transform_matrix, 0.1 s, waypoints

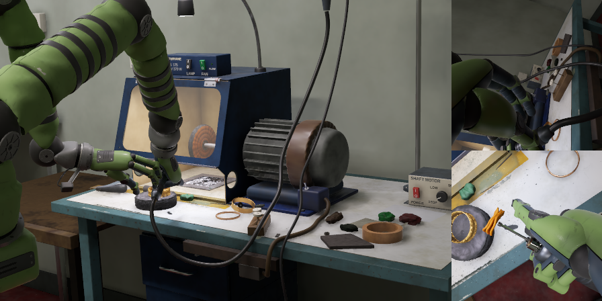R 734 68 90, -7 81 -59, 54 -46 -70, 0, tips 73 112 91, 22 34 57, 5 35 55. L 653 -10 124, 75 -6 -66, -27 88 -40, 42, tips 15 -12 147, 23 -69 144, 6 -70 144. Camera -623 -1242 565, 78 60 -20, 60 -80 -4
right matrix: 0.838 0.541 -0.075 0.734 0.370 -0.462 0.806 0.068 0.401 -0.703 -0.587 0.090; gripper: 0.000; thumb: 0.073 0.112 0.091; index: 0.022 0.034 0.057; middle: 0.005 0.035 0.055
left matrix: -0.602 -0.274 0.750 0.653 -0.478 0.876 -0.063 -0.010 -0.640 -0.396 -0.659 0.124; gripper: 0.042; thumb: 0.015 -0.012 0.147; index: 0.023 -0.069 0.144; middle: 0.006 -0.070 0.144

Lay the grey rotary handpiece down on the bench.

right matrix: 0.838 0.539 -0.081 0.733 0.376 -0.465 0.802 0.067 0.394 -0.703 -0.592 0.090; index: 0.022 0.042 0.056; middle: 0.005 0.037 0.053
left matrix: -0.564 -0.309 0.766 0.676 -0.414 0.908 0.061 -0.013 -0.714 -0.282 -0.640 0.114; gripper: 0.043; index: 0.023 -0.070 0.144; middle: 0.006 -0.070 0.143
